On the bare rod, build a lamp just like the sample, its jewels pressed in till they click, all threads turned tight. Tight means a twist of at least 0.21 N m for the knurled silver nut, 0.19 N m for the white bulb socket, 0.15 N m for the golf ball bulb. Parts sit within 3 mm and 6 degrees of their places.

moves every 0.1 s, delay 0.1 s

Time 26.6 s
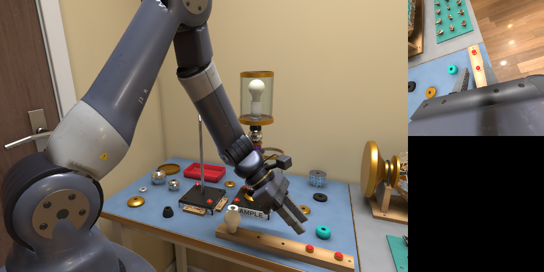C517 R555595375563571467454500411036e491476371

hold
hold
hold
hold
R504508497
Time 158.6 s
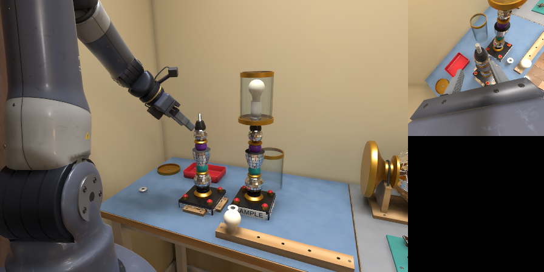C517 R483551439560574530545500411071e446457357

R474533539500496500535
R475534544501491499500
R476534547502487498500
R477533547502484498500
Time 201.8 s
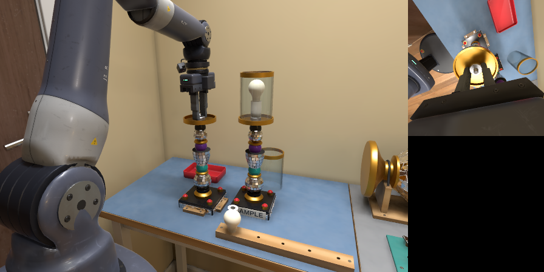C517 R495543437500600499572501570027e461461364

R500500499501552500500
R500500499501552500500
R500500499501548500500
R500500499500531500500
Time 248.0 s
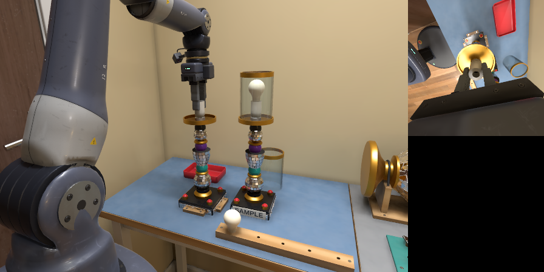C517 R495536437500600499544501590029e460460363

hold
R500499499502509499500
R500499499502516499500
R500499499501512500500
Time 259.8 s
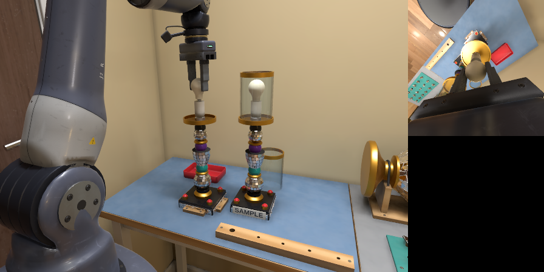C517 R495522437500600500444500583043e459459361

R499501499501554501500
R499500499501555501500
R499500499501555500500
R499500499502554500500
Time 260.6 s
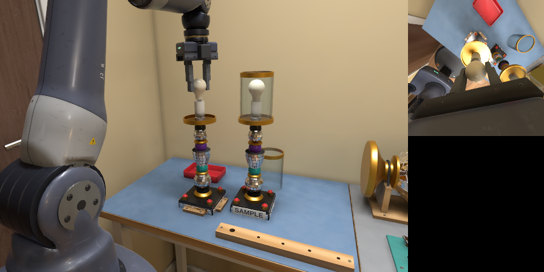C517 R495522437499600499591501540043e459459361

R500500499501551499500
R500500500501532499500
hold
R500500499500502499500
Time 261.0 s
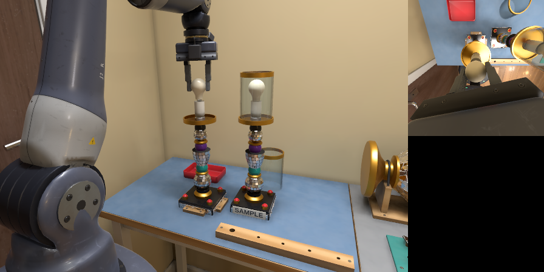C517 R495522437499600500599501483043e459459361

hold
hold
R500500499500500499510
hold
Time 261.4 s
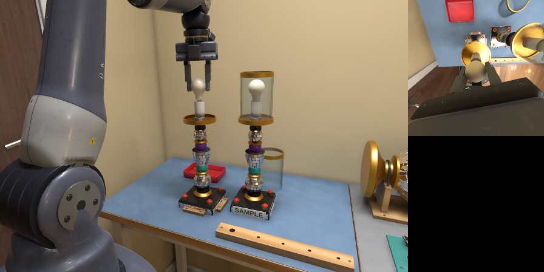C517 R495522437499600500598501482044e459459361

hold
hold
R500499499500496500500
R500499499500475500500
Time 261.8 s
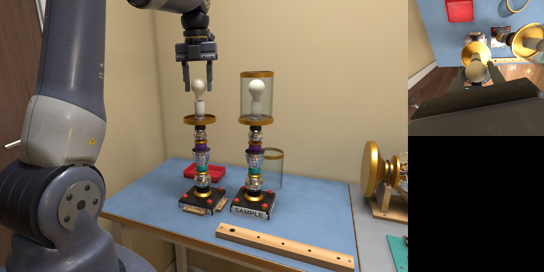C517 R495522437500600500599500483053e459459361

R500499500500453500500
R500499500500443500500
R500499499500442500500
R501500499500442499500
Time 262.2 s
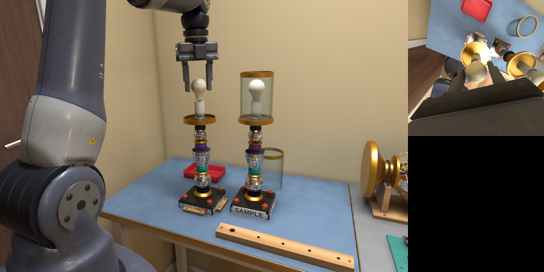C517 R495522438500600500592500540053e459459361

R501500499500442499500
R500499499499442500500
R500499499499442500500
R500500499500442500500
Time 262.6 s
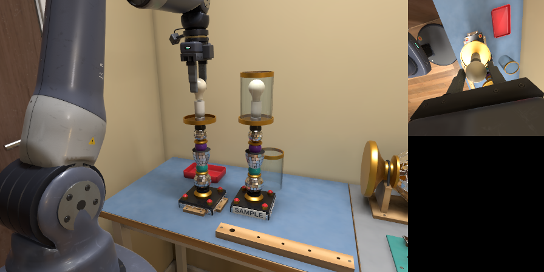C517 R495522438500600500517500599053e459459361

R500500499500441500500
R500499499499442499500
R500499499499441499500
R500499499500442500500
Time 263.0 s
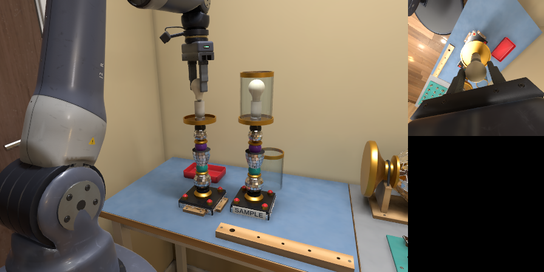C517 R495522437500600500443500582053e459459361

R501499499500441500500
R501500499499442500500
R500500500499442499500
R500499500500441500500
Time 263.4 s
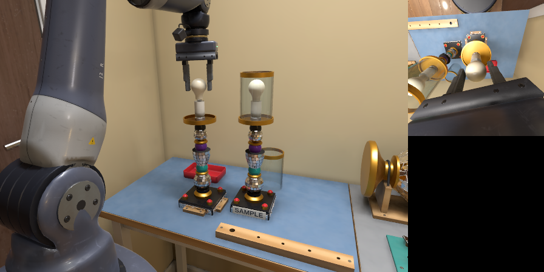C517 R495522438500600500400500497053e459459361

R500499499500441500500
R501500499500442500500
R500500499500442499500
R500499499500441499500
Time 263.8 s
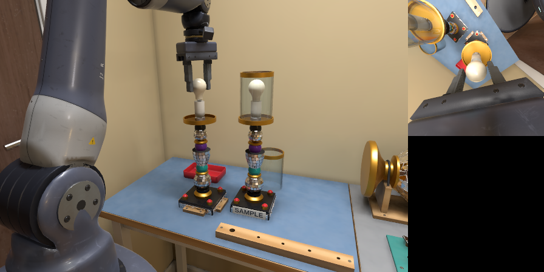C517 R495522438500600500430500428053e459459361

R500499499499441499500
R500499499499442500500
R500499499500442500500
R501499499500442500500
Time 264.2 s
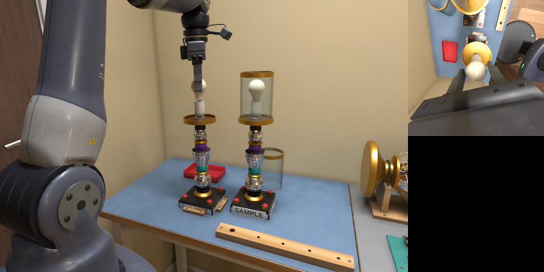C517 R495522438500600500512500401053e459459361

R500500499500445499482
R500500499500466500500
R500499499500488500500
hold
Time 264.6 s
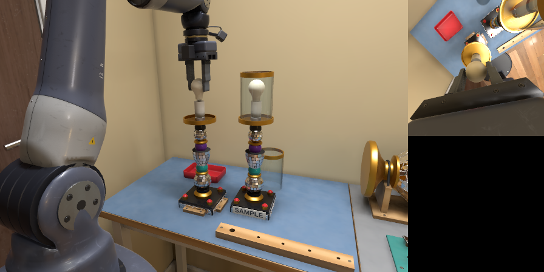C517 R495522438500600500576500435044e459459361

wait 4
R501499500
hold
hold
R501499500500523500500
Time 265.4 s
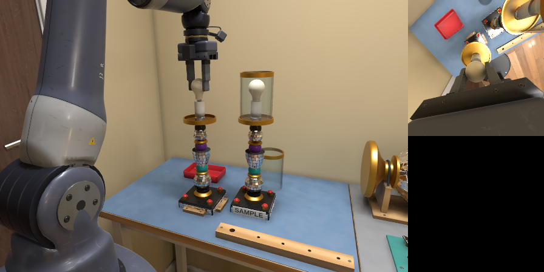C517 R495522438500600500576500436043e459459361

R501499500500546500500
R501499500501555500500
R501499499501555500500
R501499500501555500500
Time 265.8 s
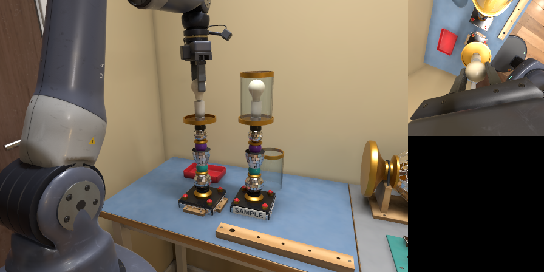C517 R495522437500600500513500401043e459459361

R501499500501556500500
R501499500501556500500
R501499500501556500500
R501499500501555500500
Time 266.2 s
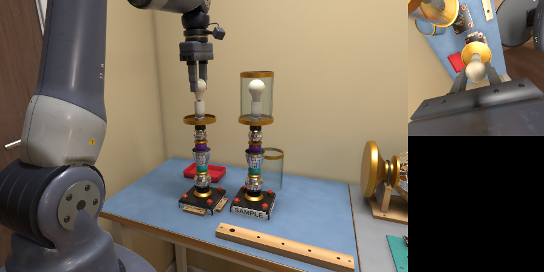C517 R495522437500600499445499417043e459460361

R501499500502555500500
R501499500502556500500
R501499500501556500500
R501499500501555499500
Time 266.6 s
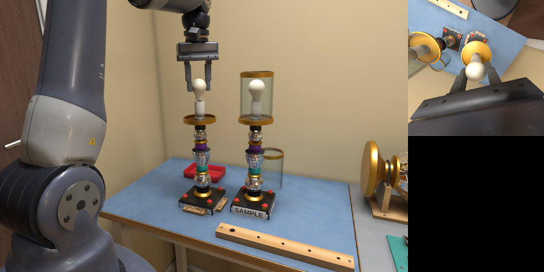C517 R495522437499600500400499494043e460460361

R501499500501556499500
R501499500501556500500
R501499500501555500500
R501499500501555500500
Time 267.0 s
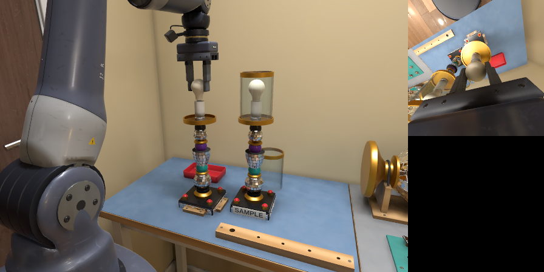C517 R495522437499600500428500570043e459459361

R501499500501555500500
R501499500501555500500
R501499500501555500500
R501499500501556500500
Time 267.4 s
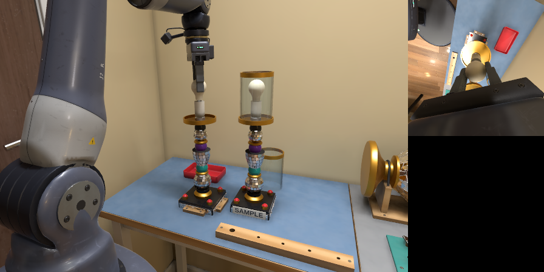C517 R495522437499600499502501600043e459460361

R501499500501556500500
R501499500501555500500
R501499500501556499500
R501499500501555499500
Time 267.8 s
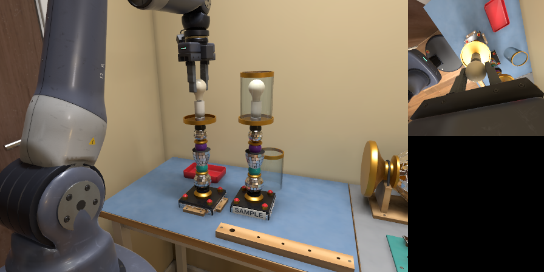C517 R495523437499600499568501574043e460460362

R501499500501555499500
R501499500501555499500
R501499500502551499500
R501499500501533499500
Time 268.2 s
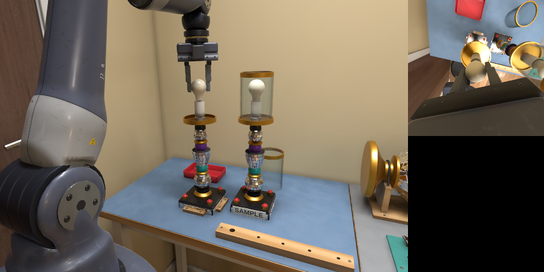C517 R495523438499600500600501493043e460460361

hold
hold
hold
R501499500501501499510
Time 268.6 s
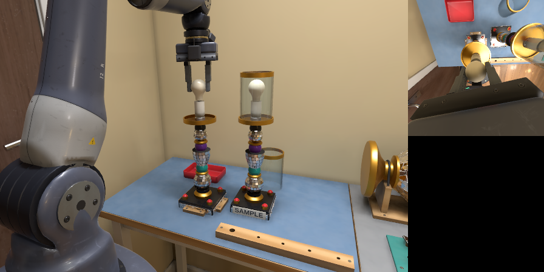C517 R495523438499600500598501482043e460460361

hold
hold
hold
R500500499499486500500
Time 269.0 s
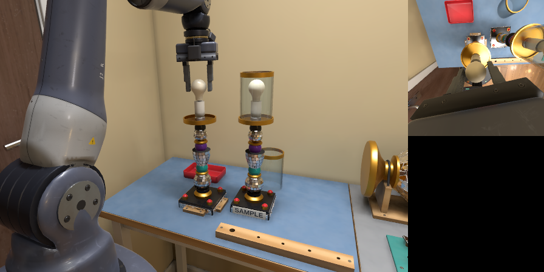C517 R496523438500600500598500481053e459459361

R500500499499463500500
R500500499500447500500
R500499499500442500500
R500499499500442500500
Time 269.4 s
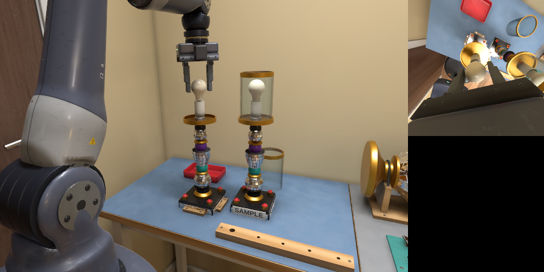C517 R496523438500600500592500539053e459459361

R500500499500441499500
R501500499500441499500
R500499499499441500500
R500499499499442500500
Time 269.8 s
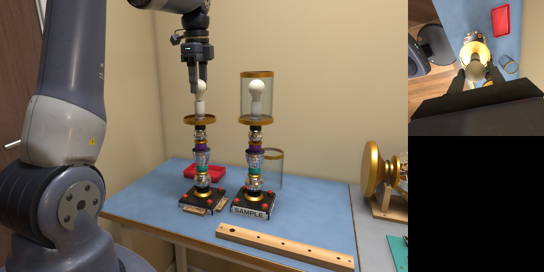C517 R496523438500600500528500596053e459459361

R500500499500441500500
R500500499500441500500
R500499499499441499500
R500499499499441499500
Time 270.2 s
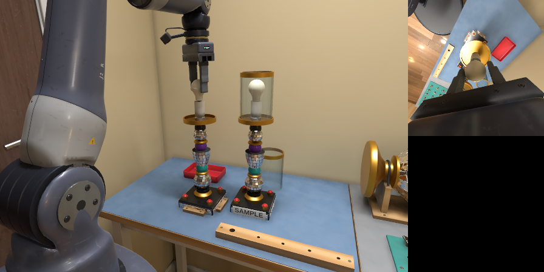C517 R496523438500600500434500576053e459459361

R500500499500442500500
R501500499500442500500
R501499499499441500500
R500499499499442500500
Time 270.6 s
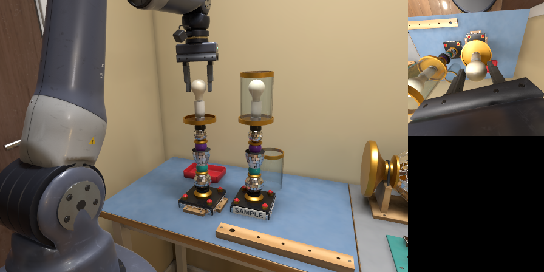C517 R496523438500600500400500497053e460460361

R500500499500442500500
R500500499500441499500
R500500499500441499500
R500500499500440500500
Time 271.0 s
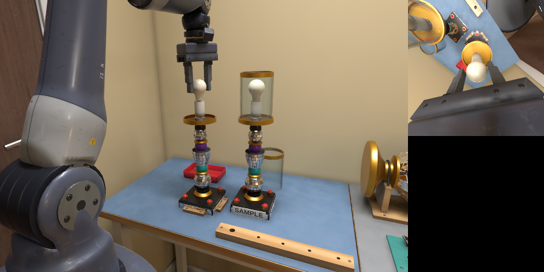C517 R496523438500600500430500429053e459459361

R500499499499441500500
R500499499499441499500
R500500499500441499500
R500500499500441500500
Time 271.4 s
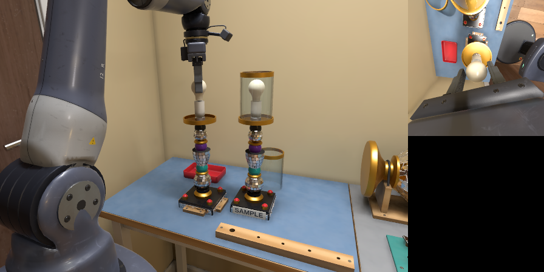C517 R496523438500600500522500403053e459459361

R500499499500441500500
R500499499500455500483
R500500499500478500500
R500500499500494500500
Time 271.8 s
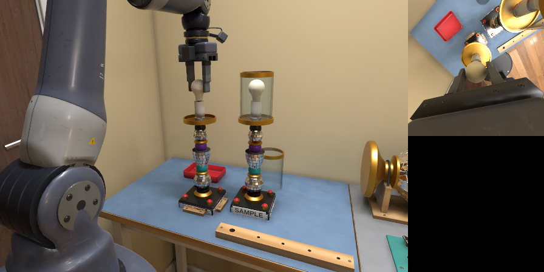C517 R496523438500600500576500435044e459459361

hold
hold
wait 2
R500500499500523500500
R500500499500546500500
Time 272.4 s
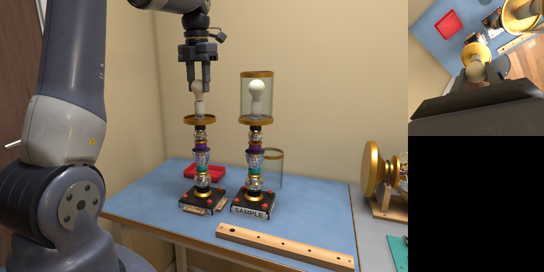C517 R496523438500600500574500432043e459459361

R500500499500554500500
R500500500501555500500
R500500500501555500500
R500500500501555501500
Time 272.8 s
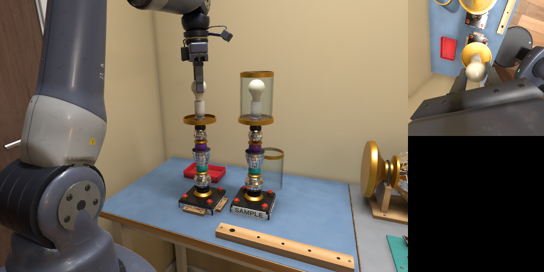C517 R496523437500600500502500400043e459459361

R500500500501554500500
R500500500501555500500
R500500500502555500500
R500500501502555500500
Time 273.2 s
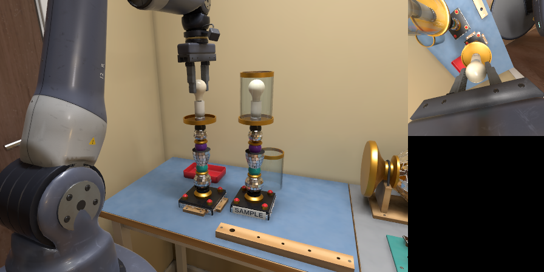C517 R495523437500600499421499439043e459459361

R501500501501554500500
R501500501501554499500
R501500501502554499500
R501500501502555499500
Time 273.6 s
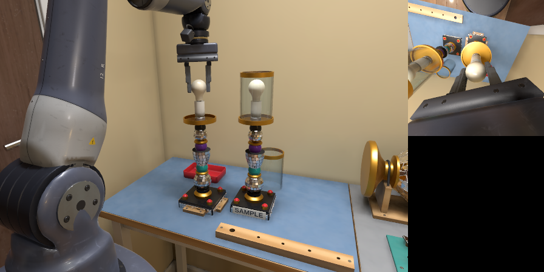C517 R495523437499600499401499516043e460460361

R501500501501555499500
R501500501501555500500
R501500500501554500500
R501500500501555499500
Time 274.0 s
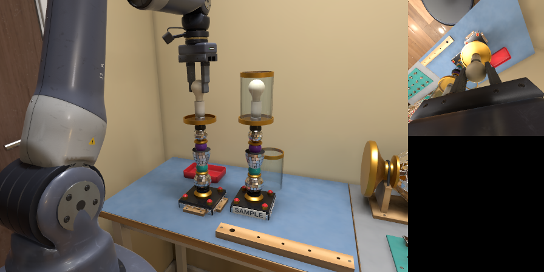C517 R495523437499600500444500583043e459460361

R502500500501555499500
R502500500501554500500
R502500500501555500500
R502500500501554500500
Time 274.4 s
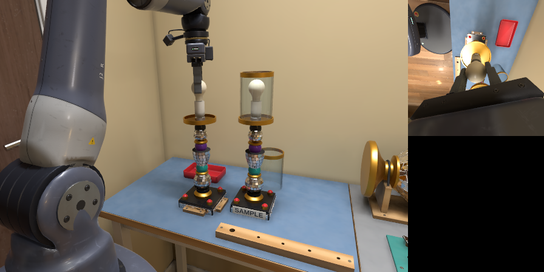C517 R495523438500600499523501597043e459460361

R502500500501555500500
R502500500501555500500
R502500500501554500500
R502500500501555499500
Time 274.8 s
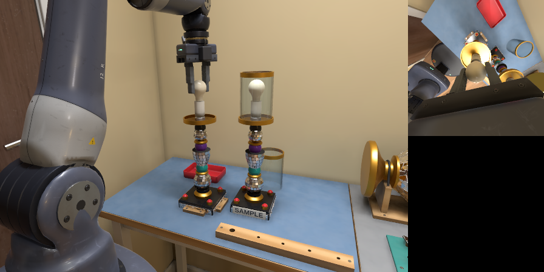C517 R495523438499600499587501550043e460460362

R501500499501555499500
R501500499501551499500
R501500499501531499500
R501500499501511499500
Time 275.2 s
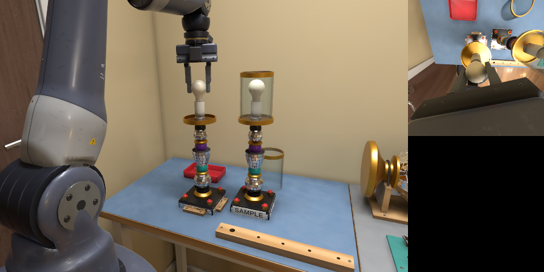C517 R495523438499600499599501484043e460460362

hold
hold
R501500499500500499510
hold
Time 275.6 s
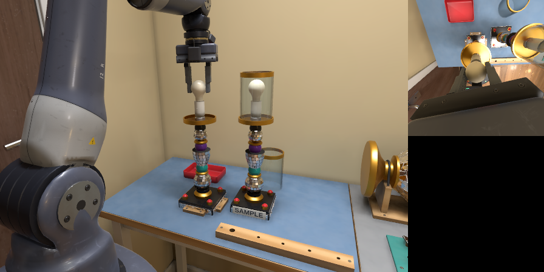C517 R495523438499600500598501482044e460460361

hold
hold
R500499499500496500500
R500499499500478500500
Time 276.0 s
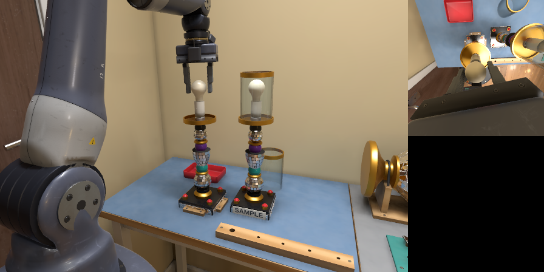C517 R496524438500600500599500484053e459460361

R500499499500459500500
R500500499500450500500
R500500499500448500500
R500499500500448500500
